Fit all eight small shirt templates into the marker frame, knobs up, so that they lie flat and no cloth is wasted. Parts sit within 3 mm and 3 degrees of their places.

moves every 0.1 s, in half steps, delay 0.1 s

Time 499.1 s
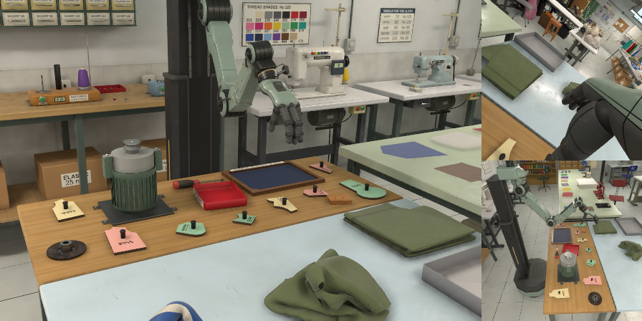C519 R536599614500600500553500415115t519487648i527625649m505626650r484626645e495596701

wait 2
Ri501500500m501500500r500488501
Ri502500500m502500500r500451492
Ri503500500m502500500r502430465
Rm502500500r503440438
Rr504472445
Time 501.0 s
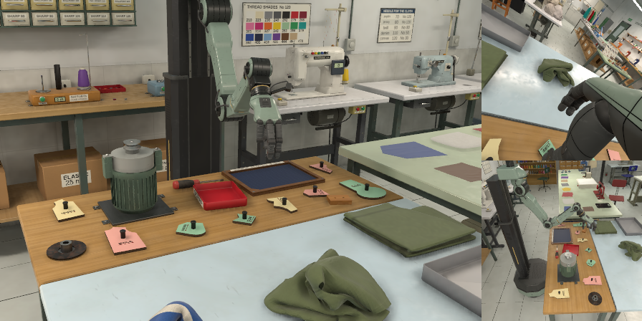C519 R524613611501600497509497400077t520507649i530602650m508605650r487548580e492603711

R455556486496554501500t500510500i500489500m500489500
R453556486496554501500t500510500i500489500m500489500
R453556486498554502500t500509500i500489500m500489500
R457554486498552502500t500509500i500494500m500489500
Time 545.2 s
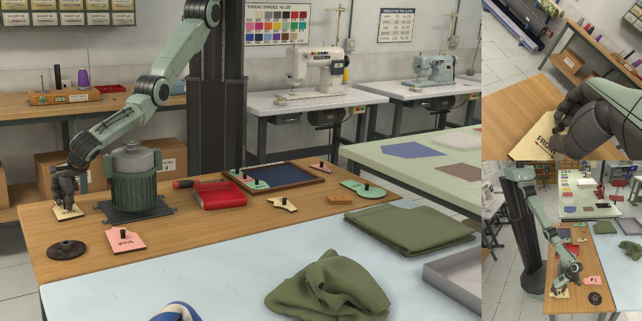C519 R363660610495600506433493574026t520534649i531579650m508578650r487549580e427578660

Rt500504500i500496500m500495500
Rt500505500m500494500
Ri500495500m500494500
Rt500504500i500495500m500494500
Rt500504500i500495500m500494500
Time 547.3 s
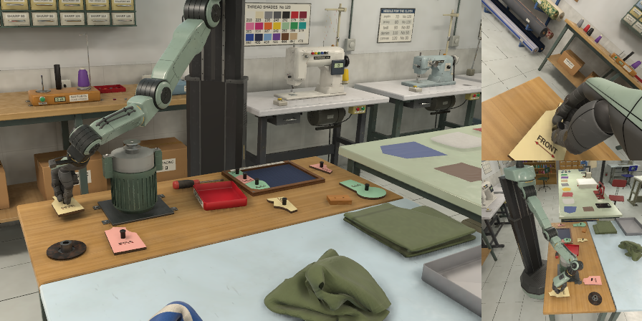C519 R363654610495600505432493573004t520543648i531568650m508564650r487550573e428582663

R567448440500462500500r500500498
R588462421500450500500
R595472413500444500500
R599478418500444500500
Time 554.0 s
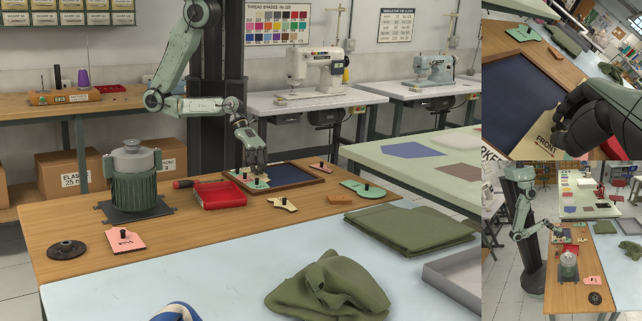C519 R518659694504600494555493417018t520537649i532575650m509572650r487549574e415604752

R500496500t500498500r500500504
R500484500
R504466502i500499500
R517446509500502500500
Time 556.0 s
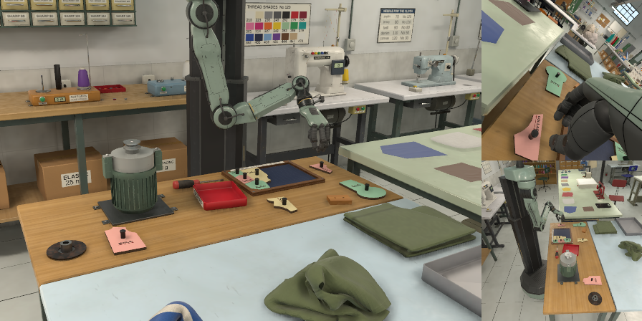C519 R581643723502600493538493408026t520533649i531578650m509578650r487549580e484616737

hold
hold
R508514501
R516528505500502500500
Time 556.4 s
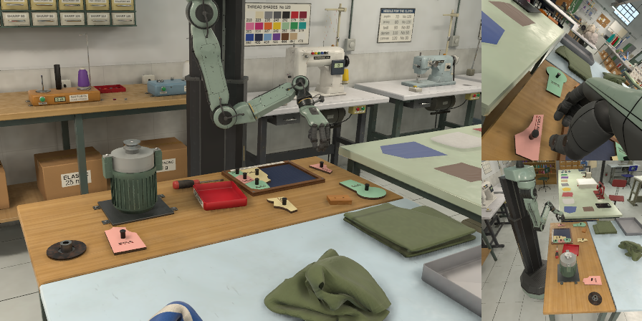C519 R581643723503600494538493408026t520533649i531578650m509578650r487549580e484616737

R522544508
R523554510
R516556508
R507550502
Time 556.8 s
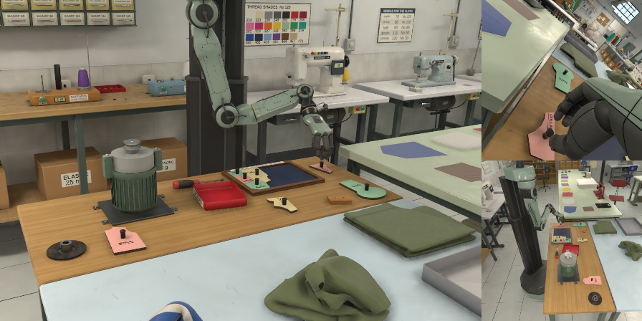C519 R586653724502600493537493407026t520533649i531578650m509578650r487549580e487616737

R500536500
R500520500
R500508500
hold
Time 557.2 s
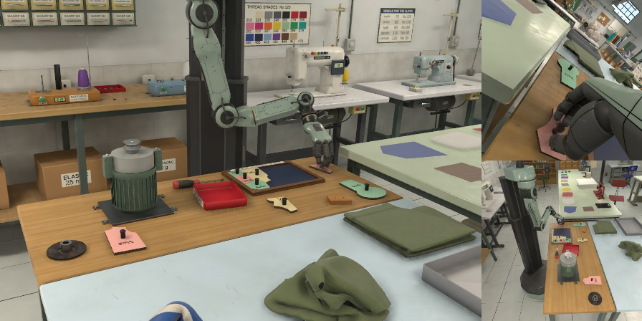C519 R586660725502600494537493407026t520533649i531578650m509578650r487549580e486616737

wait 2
Rt499503500i500496500m500496500
Rt499505500i500495500m500494500
Ri500495500
Rt500504500i500494500m500494500
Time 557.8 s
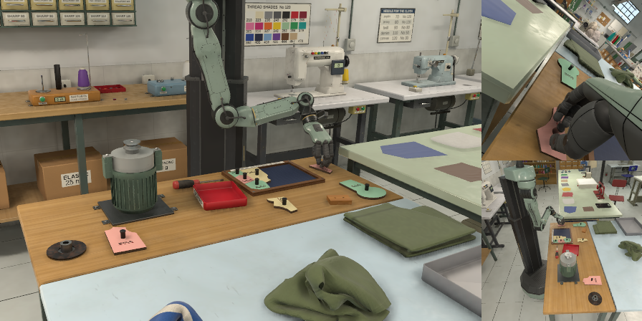C519 R586660725502600494537493407020t519536649i531575650m509575650r487549580e486616737

Rt500504500i500494500m500494500
Rt500504500i500494500m500494500
Rt500504500i500494500m500494500
Rt500499500i500494500m500499500
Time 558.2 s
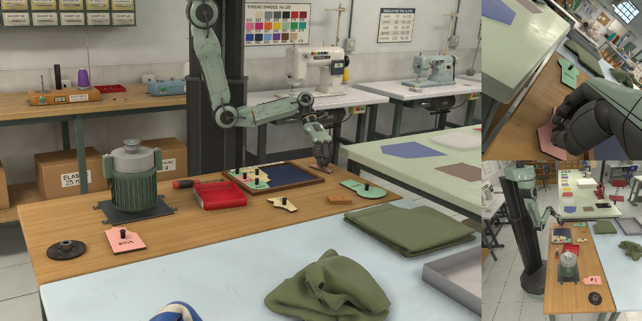C519 R586660725502600494537493407009t519541649i531568650m509568650r487549580e486616737

Rt500502499i499498499m499498499
Rt501506498m499497498r500500497
Rt501506499m500498499r500500496
Ri500499499m500498499
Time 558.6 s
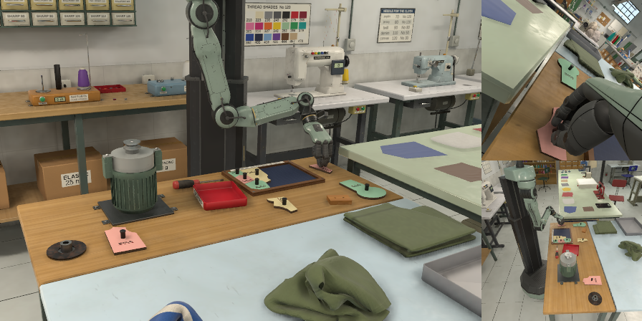C519 R586660725502600494537493407006t519541648i531566650m508566650r487549579e486616737

Rt500504499i500497499r500500497
Rr500501497
hold
R500492500
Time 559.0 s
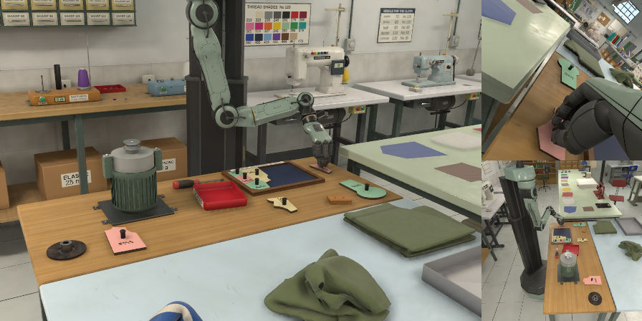C519 R586660725502600494537493407005t520542649i531566650m508566650r487549575e486616737

R500480500
R496462498500498500500
R491438492500494500500
R478438474500480500500
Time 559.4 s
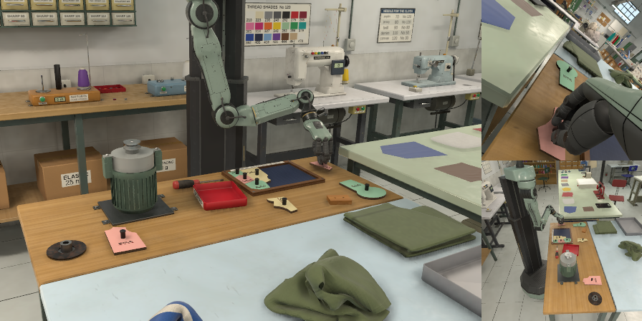C519 R586656724503600494538493408005t520542648i531566650m508566650r487550574e486616737

R453458450500460500500
R440480435500450500500t499505499m500497499
R436492434500448500500r500500499
R442498439500452500500r500500498
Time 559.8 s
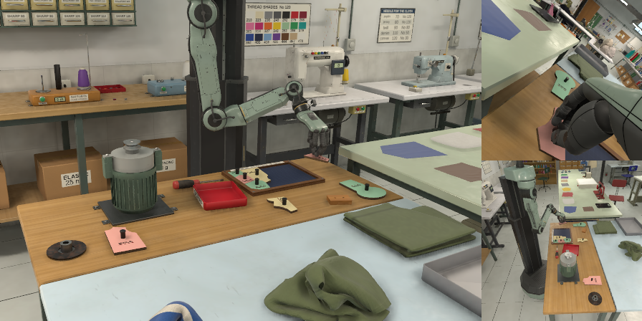C519 R578646715504600495560493420005t519542648i531566650m508566650r487550574e472618733

R448500447499458498500
R455500452499462498500
R456500453500462500500
R457500455498464501500
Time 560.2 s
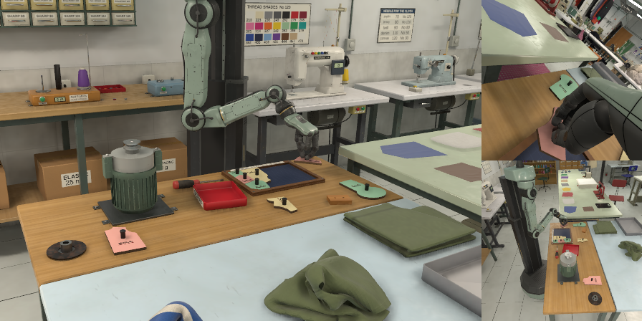C519 R566646703506600497583493445005t519542649i531566650m508566650r487550572e455618734

R457502455497466500500
R460502455500466500500
R460500455500466500500
R460500455498464501500
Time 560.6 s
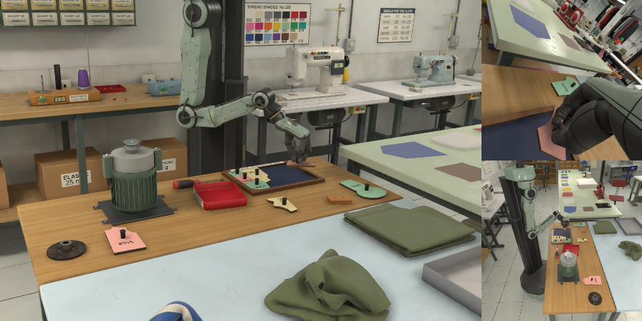C519 R557646693507600498595493469005t519542649i531566650m508566650r487550572e452618739

R458500456498464501500
R455500452500462500500
R454502447501458502500
R454510447500460503500
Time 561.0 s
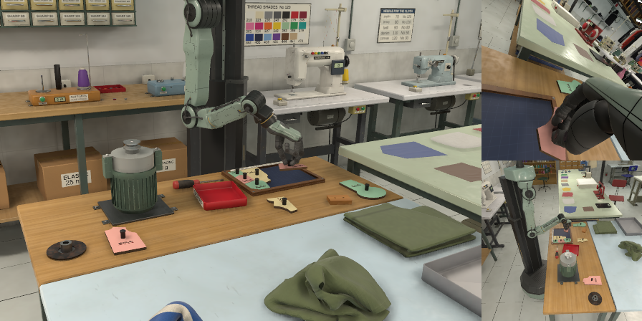C519 R547646683508600500600492496005t519542649i531566650m508566650r487550572e458618739

R461530457498468501500
R473546472500476503500
R487542487500488503500t501506498
R496528498
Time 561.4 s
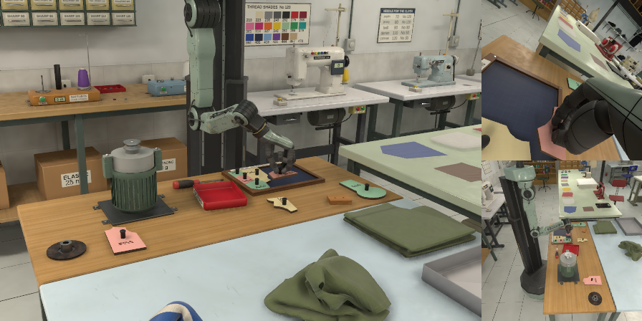C519 R539652674508600502597492521005t519542649i531566650m508566650r487550572e464619733

R498514501
hold
R500500500
hold
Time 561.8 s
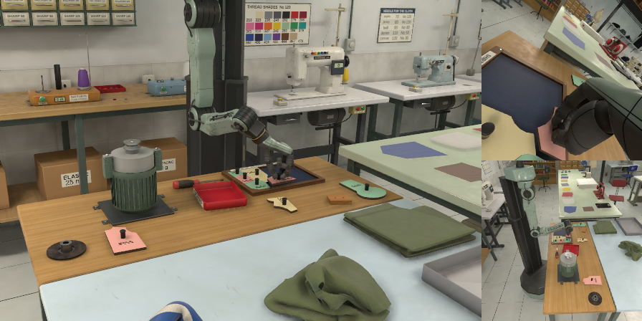C519 R538656673507600501597493522005t519542648i531566650m508566650r487550572e464619733

hold
R501500502500504500500
R501502502
R500504500500502500500
hold
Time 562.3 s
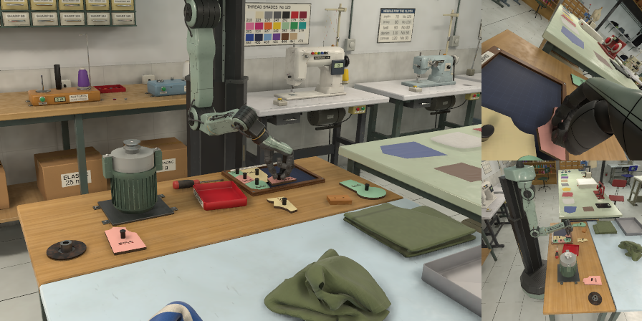C519 R539656673507600501598493521005t519542648i531566650m508566650r487550572e463619734

R500504500
R500506500
R500508500
R499506498
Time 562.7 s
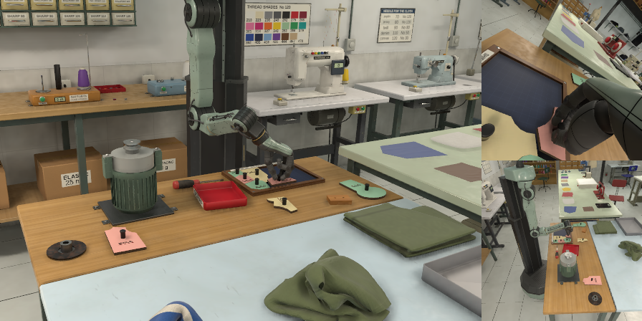C519 R539657673507600501598493520005t519542648i531566650m508566650r487550572e463619734

R498504497
R494502495
R492502493
R494502495
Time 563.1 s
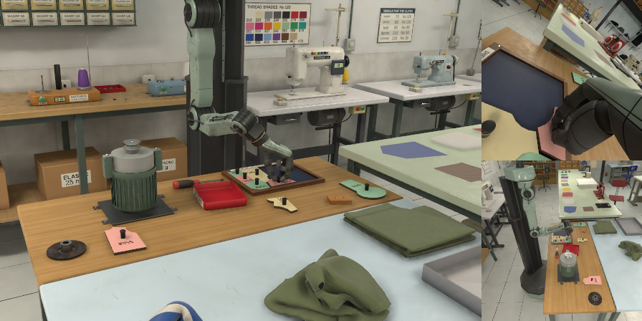C519 R538658673507600501598493520005t519542648i531566650m508566650r487550572e463619734

R498504497
R499504498
hold
hold
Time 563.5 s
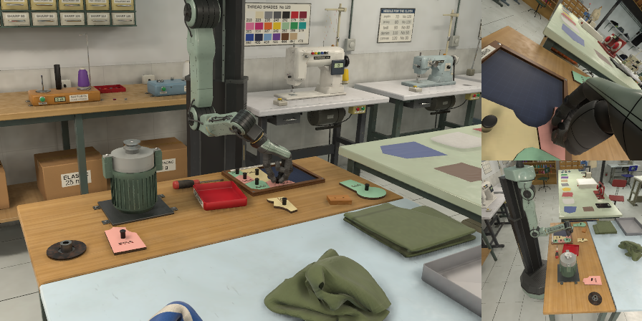C519 R537659672507600501598493520005t520542648i531566650m508566650r487550572e463619734

Rt500503500i499498500
R500498500t500501500i500499500m500499500
Rt500499500i500501500m500501500
hold
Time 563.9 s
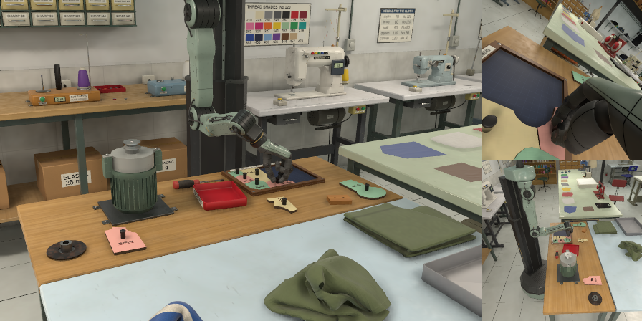C519 R537659672507600501598493520006t519542649i531566650m508567651r487550572e463619734

Rt500499500i500501500m500501500
Rt500499500i500501500m500502500
Rt500496500i500504500m500504500
Rt500493499i500510499m500510499r500499503
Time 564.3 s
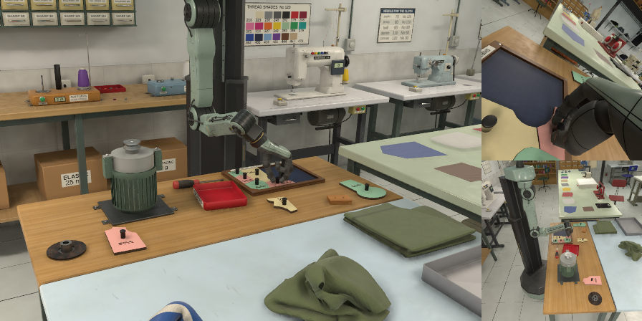C519 R537659672507600501598493520009t519540649i531568650m508569651r487550572e463619734

Rt500493500i500510500m500510500r500499505
R500498500m500507500r500499506
R500484500t500499500m500502500r500500505
R502466499500502500500t500501500
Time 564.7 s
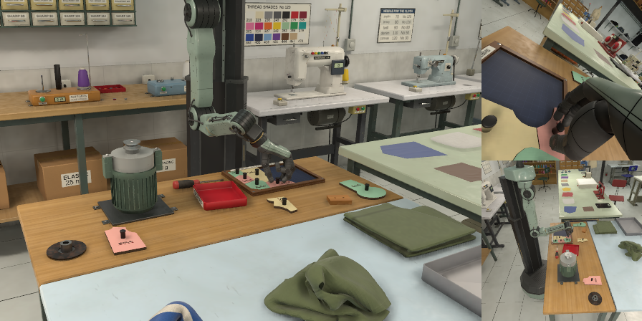C519 R537658672507600501598493520026t519533648i531578650m508579650r487548577e463619734

R520448497500510500500i499500500
R545438496501520502500
R578452490500536500500
R607476485500550500500
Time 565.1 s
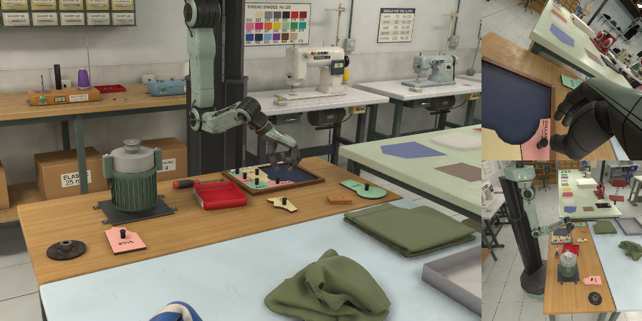C519 R544647671506600501599494509025t519534648i530578650m508578650r487549579e465619731

R619492483502554499500
R619494483500554497500
R617496485498554497500
R616496486498552497500
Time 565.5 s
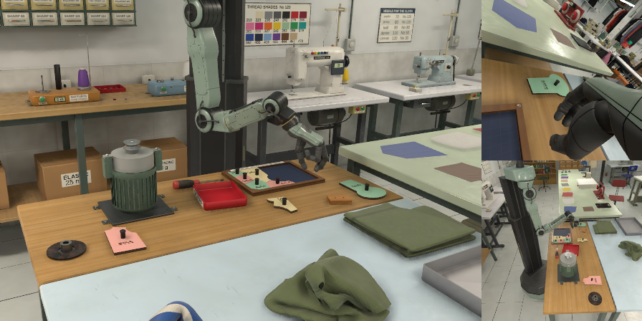C519 R569644667505600499595495469025t519534648i530578650m508578650r487549579e472618725

R617496485498552497500
R619496483499554498500
R615496484499552498500
R609496486497550500500
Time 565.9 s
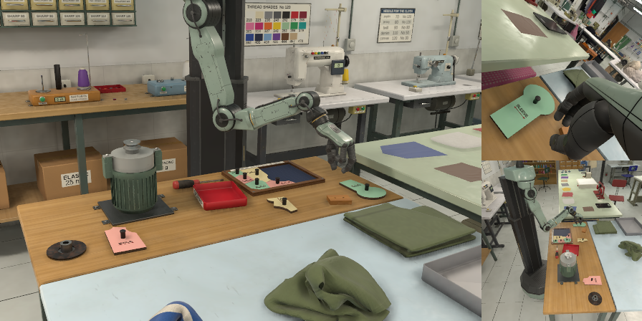C519 R595644664505600497575494434025t519534648i530578650m508578650r487549579e490614719

R590496488497542500500
R567496491497530500500
R536498495499518498500
R513500497
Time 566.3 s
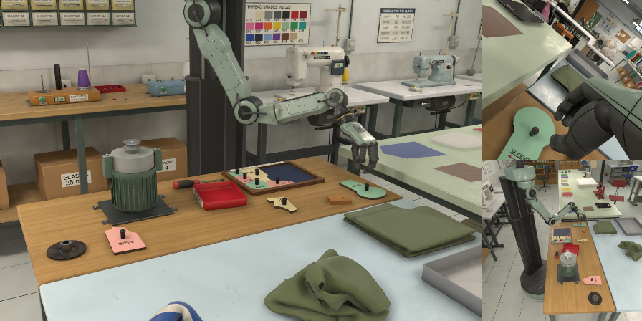C519 R613643661504600495554494416025t519534648i530578650m508578650r487549579e510606716

hold
hold
hold
hold
